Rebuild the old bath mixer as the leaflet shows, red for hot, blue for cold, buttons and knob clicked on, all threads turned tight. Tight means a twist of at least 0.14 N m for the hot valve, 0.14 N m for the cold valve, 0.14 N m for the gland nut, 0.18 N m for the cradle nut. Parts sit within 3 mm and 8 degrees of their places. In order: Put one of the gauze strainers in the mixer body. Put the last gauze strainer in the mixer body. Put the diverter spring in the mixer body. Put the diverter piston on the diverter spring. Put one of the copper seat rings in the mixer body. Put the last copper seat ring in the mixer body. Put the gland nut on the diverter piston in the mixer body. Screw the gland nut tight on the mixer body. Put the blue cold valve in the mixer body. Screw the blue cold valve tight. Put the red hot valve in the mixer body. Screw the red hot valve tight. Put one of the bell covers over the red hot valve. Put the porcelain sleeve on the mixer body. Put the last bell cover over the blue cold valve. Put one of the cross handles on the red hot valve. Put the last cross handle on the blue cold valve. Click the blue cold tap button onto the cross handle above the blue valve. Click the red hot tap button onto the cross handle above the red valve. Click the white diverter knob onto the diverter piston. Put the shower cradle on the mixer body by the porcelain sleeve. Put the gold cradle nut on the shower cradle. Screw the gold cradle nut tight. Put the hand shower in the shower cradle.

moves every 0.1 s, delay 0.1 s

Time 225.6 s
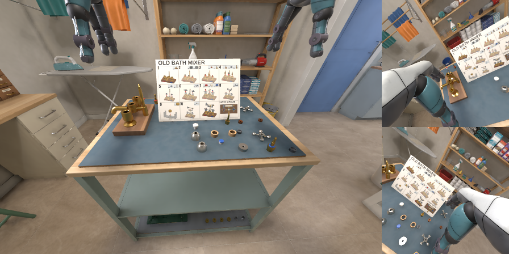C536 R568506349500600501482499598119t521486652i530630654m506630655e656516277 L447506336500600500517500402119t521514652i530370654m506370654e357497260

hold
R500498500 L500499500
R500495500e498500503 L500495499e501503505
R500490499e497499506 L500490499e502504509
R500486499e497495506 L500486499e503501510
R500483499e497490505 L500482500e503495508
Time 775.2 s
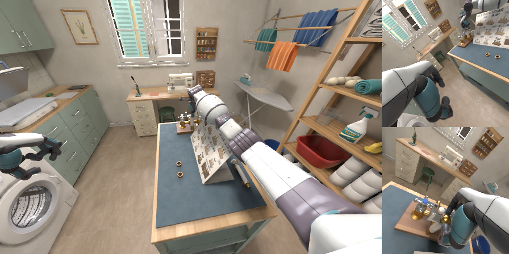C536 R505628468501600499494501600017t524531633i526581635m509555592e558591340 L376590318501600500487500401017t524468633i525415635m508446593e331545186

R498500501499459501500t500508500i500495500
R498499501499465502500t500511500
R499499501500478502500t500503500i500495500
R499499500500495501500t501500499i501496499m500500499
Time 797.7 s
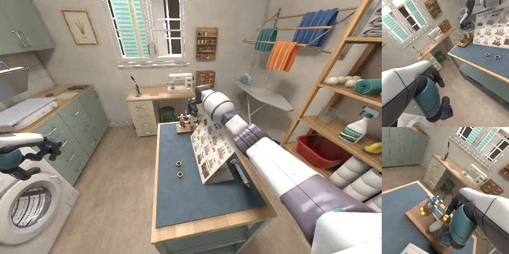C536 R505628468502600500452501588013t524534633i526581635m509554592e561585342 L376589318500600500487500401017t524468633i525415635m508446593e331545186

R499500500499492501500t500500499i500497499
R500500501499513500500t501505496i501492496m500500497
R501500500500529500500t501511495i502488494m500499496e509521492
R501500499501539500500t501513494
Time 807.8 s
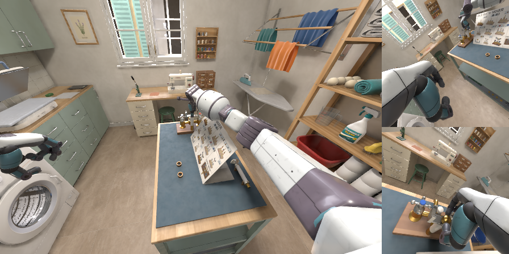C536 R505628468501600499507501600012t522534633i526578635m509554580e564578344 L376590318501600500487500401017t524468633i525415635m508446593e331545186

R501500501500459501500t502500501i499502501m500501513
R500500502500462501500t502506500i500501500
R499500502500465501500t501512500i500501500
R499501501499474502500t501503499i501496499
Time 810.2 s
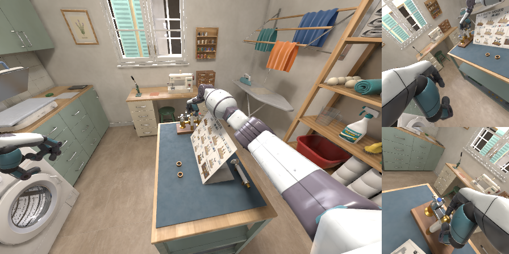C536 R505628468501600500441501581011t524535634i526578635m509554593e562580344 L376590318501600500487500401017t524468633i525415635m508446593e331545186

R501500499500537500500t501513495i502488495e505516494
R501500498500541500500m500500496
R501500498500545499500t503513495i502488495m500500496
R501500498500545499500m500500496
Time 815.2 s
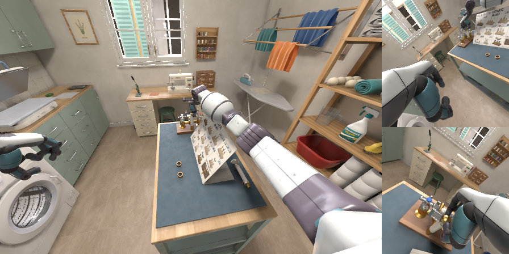C536 R505628467500600500488500599007t521538632i526577635m509554585e564586341 L376590318501600500487500401017t524468633i525415635m508446593e331545186

R501500499500523499500t506516493m500500496
R499500499500515499500
R499500499500507499500
Rt506517493m500501498
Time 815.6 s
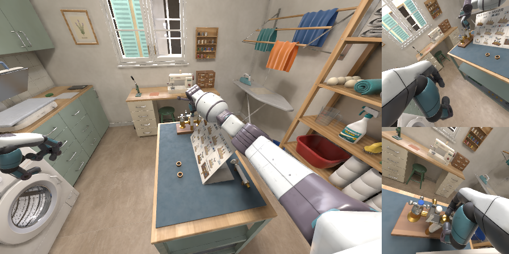C536 R506628467500600499519501598007t521537633i527576635m509554581e560585342 L376590318501600500487500401017t524468633i525415635m508446593e331545186

hold
hold
R498500500500499500500t504509497i502491496
R498500500500498500500t500500499i500499500m500499501
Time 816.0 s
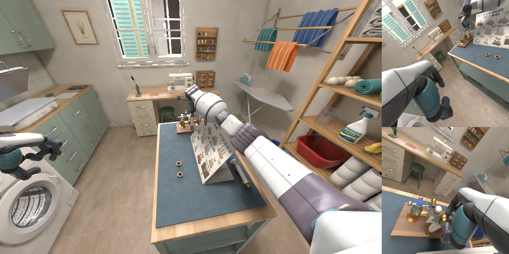C536 R506628467500600499521501598007t521538633i526576635m509555579e559585342 L376590318501600500487500401017t524468633i525415635m508446593e331545186

R498500500500497500500t500499500i500501500
R498500500500497500500t500499500
R498500499500497500500t501499500i500501500
R499500500500497500500t501498500
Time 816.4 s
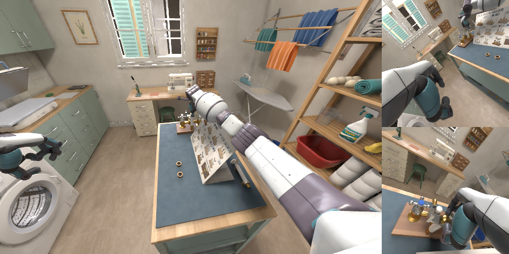C536 R506628467500600499517501599009t520536633i526578635m509554580e560585342 L376590318501600500487500401017t524468633i525415635m508446593e331545186

Rt501494501i499505499m500500501
Rt503491501i499509499m500500506
Rt504494500m500500508
Rt503499500i500504501m500500508
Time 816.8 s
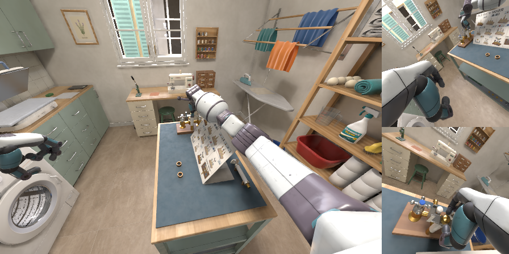C536 R505628467500600499514501599020t522529634i526584634m509554583e560586342 L376590318501600500487500401017t524468633i525415635m508446593e331545186

Rt501502500i500500501m500501507
R500500500500493500500i500500501m500501506
R499500500500480500500t500503499i500497499m500501503
R500500501500473500500t501501500i500498500m500500502
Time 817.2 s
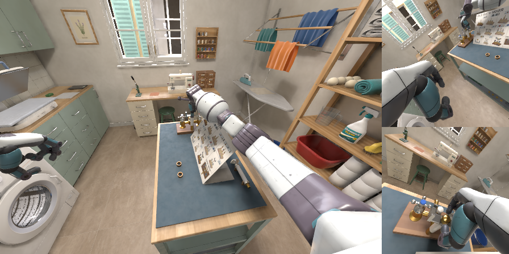C536 R505628467501600499508501600020t524530633i525586635m509554592e561586342 L376590318501600500487500401017t524468633i525415635m508446593e331545186

R501500501500474500500t500504500i500495500
R501500501500481501500t500504500i500495500
R500500501500488501500t500504500i501495500
Ri500495500e504497501
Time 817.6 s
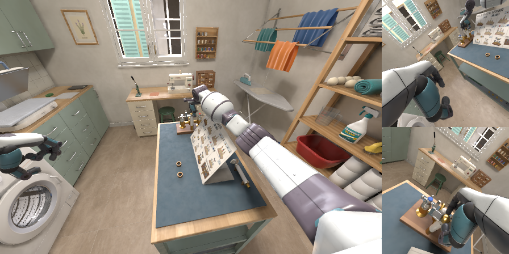C536 R505628468501600499476501597013t524534633i526581635m509554593e564586342 L376590318501600500487500401017t524468633i525415635m508446593e331545186

R499499500500498501500t500502500i500495500
Rt500501500i500499500
Rt501505498i501494497m500500498
Rt502512494i503487493m500499496
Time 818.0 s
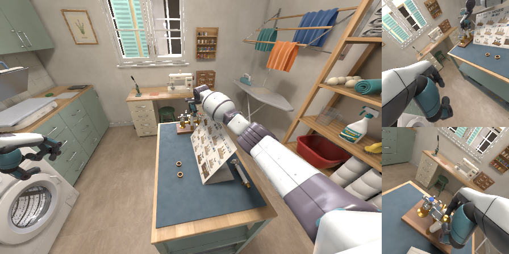C536 R505628467500600499473501596011t524535634i526578636m509554593e565585342 L376590318501600500487500401017t524468633i525415635m508446593e331545186

R500500500500501500500t503518492i504482490
R500499500500507500500t502516493m500500496
R500499499500513500500t502518492i503481490m500500496
R500499499500516499500m500500496
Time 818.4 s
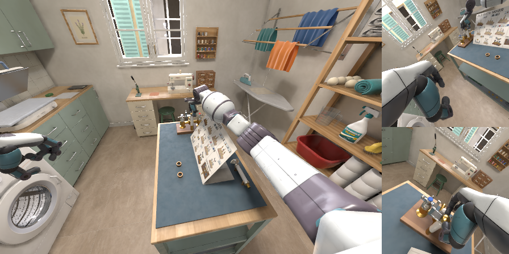C536 R505628467500600499479500598008t524537633i528577635m509554588e565585341 L376589318501600500487500401017t524468633i525415635m508446593e331545186

R500499499500517499500m500500496
R500500499500517499500t504518492m500500496
R500500499500516500500
R501500499500513500500m500500496
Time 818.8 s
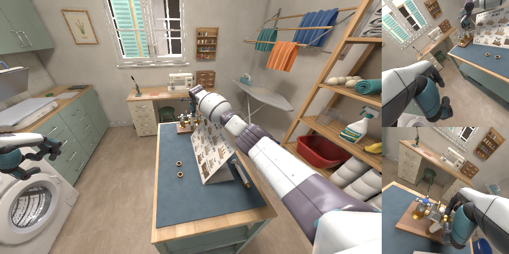C536 R505628467500600500502500600007t521538633i529577635m509554583e564586341 L376590318501600500487500401017t524468633i525415635m508446593e331545186

R501500499500511499500
R500500499500507499500
Rm500502498
R499500500
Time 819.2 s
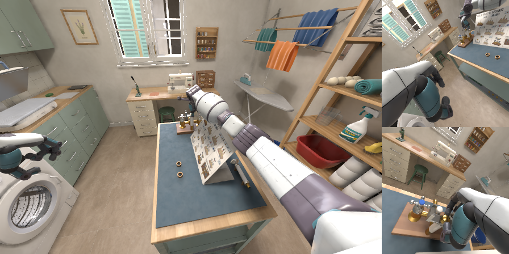C536 R506628467500600500514500599007t521538633i528576635m509554580e561586342 L376590318501600500487500401017t524468633i525415635m508446593e331545186

hold
Rt507518491i502482490
Rt504510496i501490495
R499500500500498500500t499500500i499500500
R498500500499497500500t499499500i499500500
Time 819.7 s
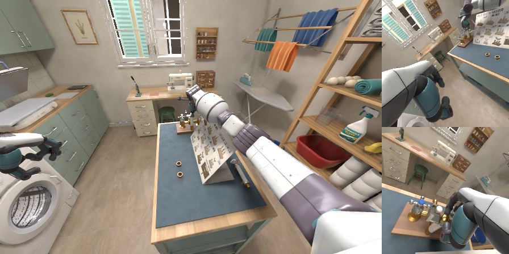C536 R506628467500600500514500599008t522537633i529576635m509556579e561586342 L376590318501600500487500401017t524468633i525415635m508446593e331545186

R498500500499497500500t500499500i500501500
R499500500500497500500t501499500
R499501500500497500500t501499500i500501500
R500500500500497500500t501494501i499505499m500500501
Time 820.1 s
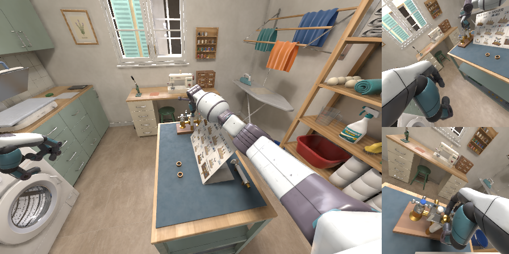C536 R505628467500600500509500600011t520536633i529578636m509556579e561586342 L376590318501600500487500401017t524468633i525415635m508446593e331545186

Rt502491501i498509499m500499506
R500500500t503492500i497509499m500500507
Rt503499499i498504500m500500507
Rm500500507
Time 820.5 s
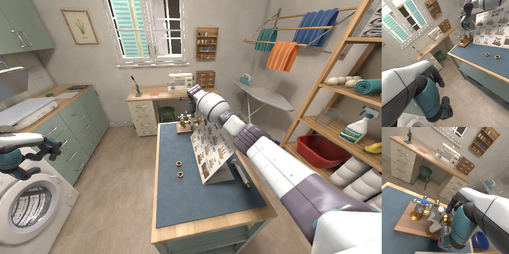C536 R505628467500600499507501600024t523527634i526587635m509555585e562586342 L376590318501600500487500401017t524468633i525415635m508446593e331545186

R501498500t501503500m500499506
R500491500m500499505
R500481500i499499500
R500470500
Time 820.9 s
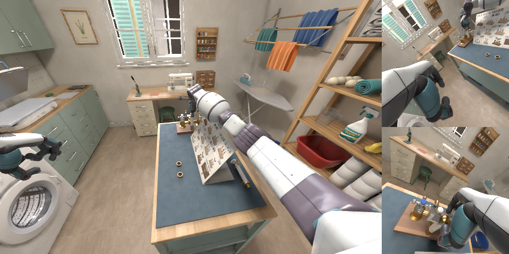C536 R505627467500600499507501600020t524530633i526587635m509554591e562585342 L376590318501600500487500401017t524468633i525415635m508446593e331545186

R500466500e502483505
R500475500
R500489500
R500503500
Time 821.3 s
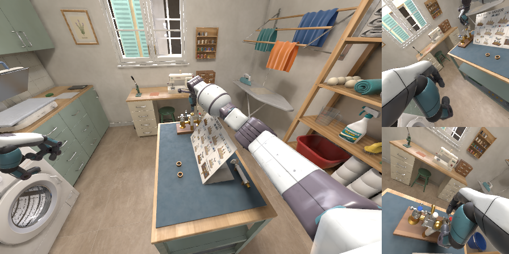C536 R505615467500600500507500600019t524530633i525586635m509554592e563580344 L376590318501600500487500401017t524468633i525415635m508446593e331545186

R499504501
hold
hold
hold
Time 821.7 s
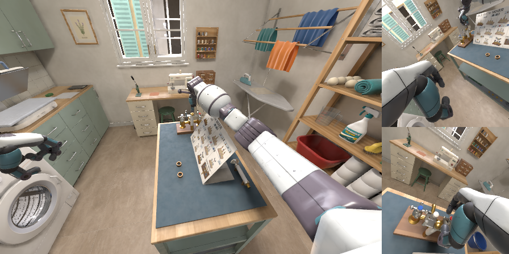C536 R505616467500600499507501600019t524530633i525586635m509554592e563580343 L376590318501600500487500401017t524468633i525415635m508446593e331545186

hold
hold
hold
R500501501
hold
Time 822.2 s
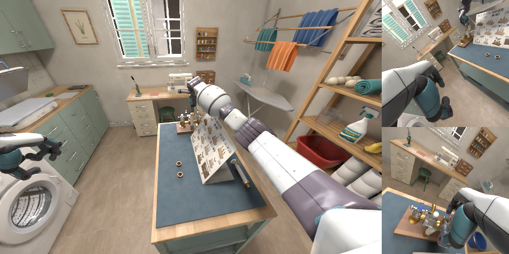C536 R505616467500600499507501600019t524530633i525586635m509554592e563580343 L376590318501600500487500401017t524468633i525415635m508446593e331545186

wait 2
Rt500499501i500502503m499500501
R500500500t500493510i499510513m499502515
Rt501479519i501526520m498513539
Rt501465517i502535515m497548556
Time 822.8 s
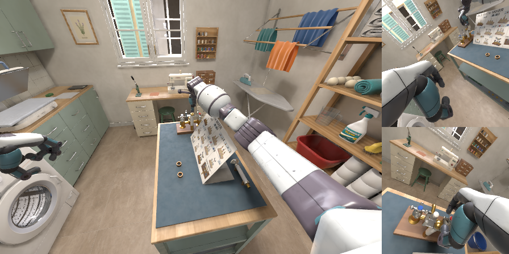C536 R505616467500600499507501600023t524529636i525589640m508554596e562580344 L376590318501600500487500401017t524468633i525415635m508446593e331545186

Rt499466509i505530505m498571545
Rt498477501i505514500m499562522
Rt497491499i503507499m500529504
Rt498496499m500512500
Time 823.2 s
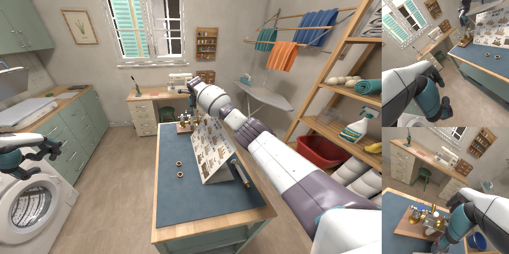C536 R505616467500600499507501600112t524490653i529627654m506619655e562580344 L376590318501600500487500401017t524468633i525415635m508446593e331545186

hold
R500497500t499505501i500498501m500497500
R500488500501499500500t499510501i500494500m500491499
R500476500501497500500t499511501i500491501m500489500
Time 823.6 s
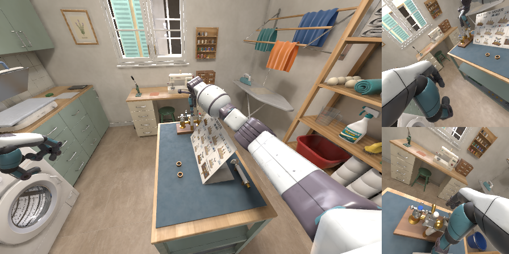C536 R505616467500600499507501600119t522488652i530628654m505629655e562580344 L376590318501600500487500401017t524468633i525415635m508446593e331545186

R500463500500495500500t500510500i500490500m500490500
R500454500500493500500t500510500i500490500m500490501
R500447500500492500500t500510500i500490500m500489500
R502447499500490500500t500511500i500490500m500489500e505472506
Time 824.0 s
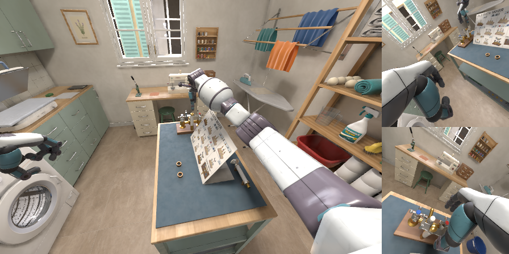C536 R505602467501600500501500600093t522502653i530615655m506615655e563575345 L376589318501600500487500401017t524468633i525415635m508446593e331545186

R508452498499486500500t500511500i500490500m500489500
R520465495499484500500t500510500i500490500m500489500
R536486491499483501500t500509500i500490500m500489500
R549504488500483501500t500509500i500490500m500488500
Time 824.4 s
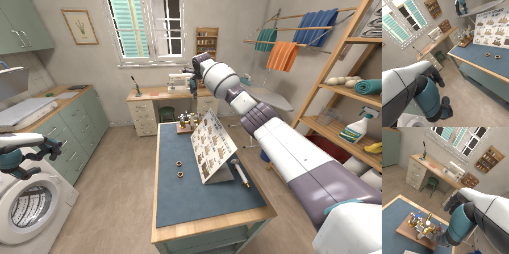C536 R509583466501600500483500599067t521515653i530602655m506601655e568566347 L376590318501600500487500401017t524468633i525415635m508446593e332545186

R556516486500483501500t500509500i500489500m500488500
R556518486500484501500t500509500i500489500m500493500
R554520485499486500500t500509500i500494500m500495500
R552522485499486500500t500503500i500494500m500496500
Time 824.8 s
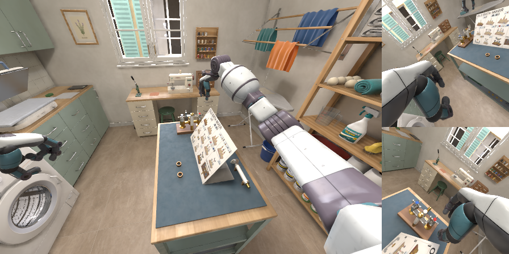C536 R528587461500600501460499592043t521525654i530589655m506587655e586573341 L376590318501600500487500401017t524468633i525415635m508446593e331545186

R551524485499486500500t500504500e538512482
R551525484499486500500t500503499i500495499m500498499
R551525482499486501500t500502500i500500499m500500499
R549527478498486501500t500501500
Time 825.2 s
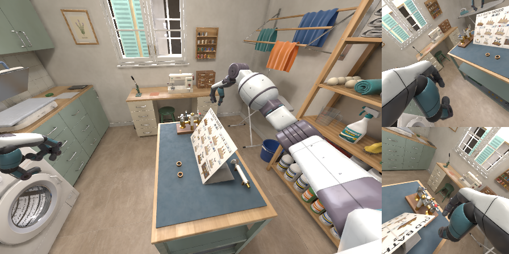C536 R549595455501600501443500582032t521531653i530583655m506584655e602578334 L376590318501600500487500401017t524468633i525415635m508446593e331545186

R546528474499485500500i500501500
R540528469499484500500m500500501
R536529464499484500500
R531530460499484500500
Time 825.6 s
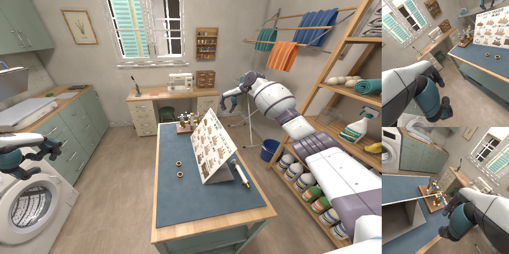C536 R567606444500600501427499568032t521532653i530584654m506584654e614584324 L376590318501600500487500401017t524468633i525415635m508446593e331545186

R525530456499483500500
R519530453498483500500
R513529451498484500500e529511468
R507527449498485500500e529509467
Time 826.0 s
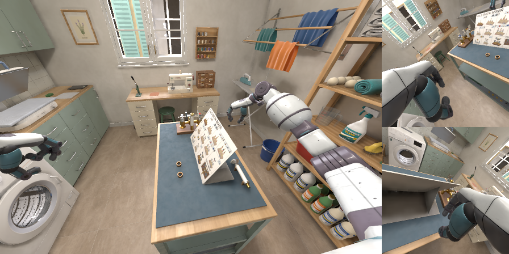C536 R577617427501600502413500549032t521532653i530583654m506584655e627591312 L376590318501600500487500401017t524468633i525415635m508446593e331545186

R501526448498485500500e526509467
R497526447498486501500e523508467
R494525447498486501500e522506468
R493524447499486500500
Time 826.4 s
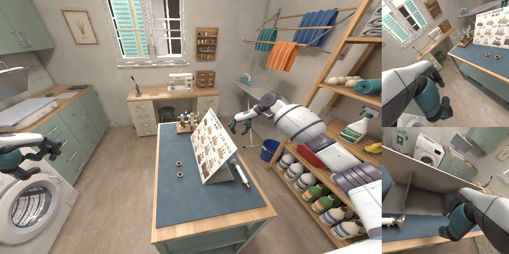C536 R578628406501600501405500530031t521532653i530583654m506584655e638594298 L376590318501600500487500401017t524468633i525415635m508446593e331545186

R492526447499486500500
R492525447498487501500
R492525448498487501500
R492526449498487500500
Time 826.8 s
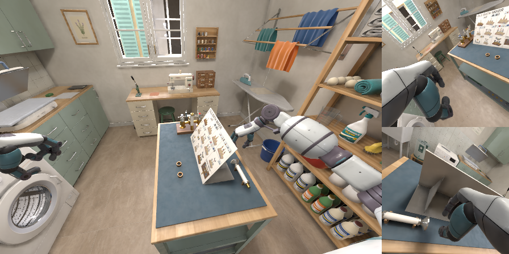C536 R575637385501600501401500512031t521532653i530583654m506584655e647595285 L376590318501600500487500401017t524468633i525415635m508446593e331545186

R493526454499488500500
R495526461499491500500
R496525473499494501500
R498522485498496500500
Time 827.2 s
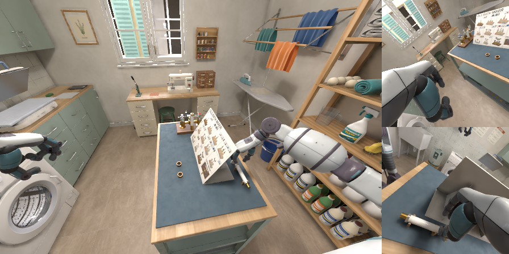C536 R572647367501600501400501496031t521532653i530583654m506584655e652595275 L376590318501600500487500401017t524468633i525415635m508446593e331545186

R499516494499498500500
R500510498
R500504500
hold
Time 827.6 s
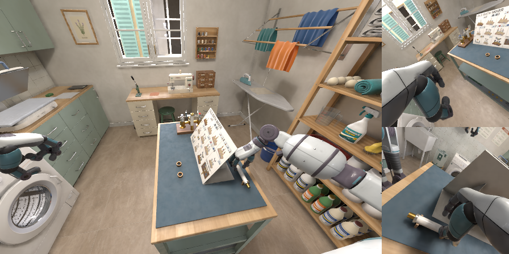C536 R571654363500600500400500492031t521532653i530583654m506584655e652596273 L376590318501600500487500401017t524468633i525415635m508446593e331545186

R500500500
hold
hold
R501501499500498500500
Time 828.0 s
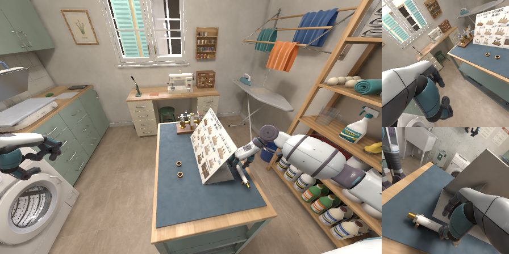C536 R571654363500600500400500492031t521532653i530583654m506584655e652597273 L376590318501600500487500401017t524468633i525415635m508446593e331545186

R503503498500496500500
R505508498500494500500
R506515497500492500500
R505518497499493500500
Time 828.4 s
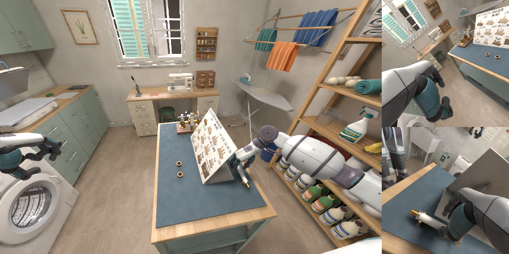C536 R573657363500600501401500486031t521532653i530583654m506584655e652597273 L376590318501600500487500401017t524468633i525415635m508446593e331545186

R502517499t500501500m500498500
R500512500500499500500t500502499m500499499
R500508500t500507499i500497500m500497499
Rt500502500i500499500m500499500
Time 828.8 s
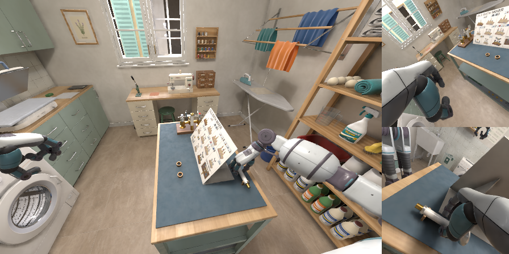C536 R573663362500600500402500481029t522533653i530583654m506582654e650600273 L376590318501600500487500401017t524468633i525415635m508446593e331545186

R500501500t500503500i500499500m500499500
Rt501507498i500496499m500498499
Rt501512497i500494498m500496499
Rt501514496i500492498m500496499
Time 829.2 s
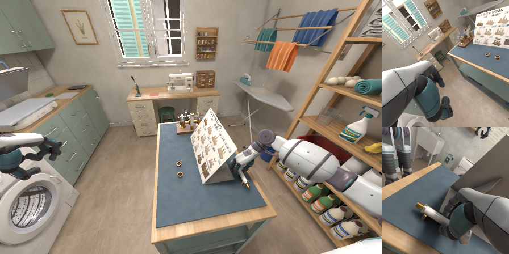C536 R573663362500600500402500481023t522537652i529580654m506580654e650600273 L376590318501600500487500401017t524468633i525415635m508446593e331545186

Rm500497499
Rt501514496i500493498m500496499
hold
Ri500493498
Rt501514496
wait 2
R499495499
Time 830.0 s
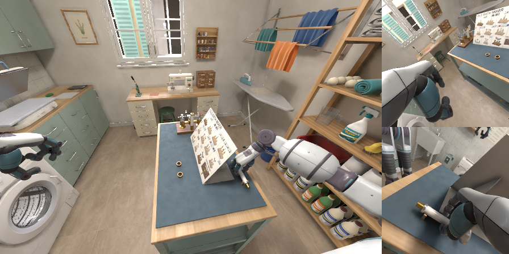C536 R574663362500600500402500481018t522539652i530577653m506577653e650600273 L376590318501600500487500401017t524468633i525415635m508446593e331545186

R499489499500501500500
R499479500500503500500
R499469500500504500500
R500459500500505500500e510479500
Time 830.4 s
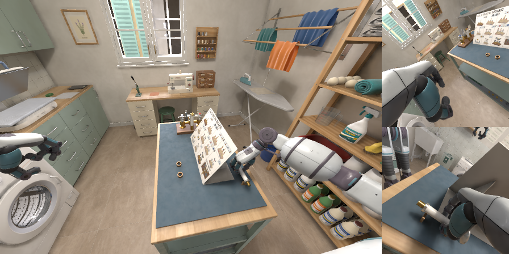C536 R573660362500600500401500483018t522539652i530578653m506578654e651598273 L376590318501600500487500401017t524468633i525415635m508446593e331545186

R500451500500505500500e512475500
R500444501500506500500
R499443500500507501500
R499441500500508501500
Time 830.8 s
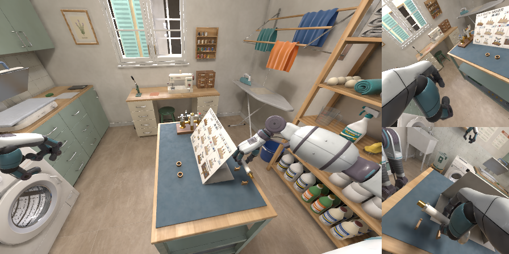C536 R573641362501600500400501490018t522539652i530578653m506578654e655589273 L376590318501600500487500401017t524468633i525415635m508446593e331545186

R500441500500509500500
R500441500500510500500
R500441501500511501500
R499441502500513501500i500492498m501495499
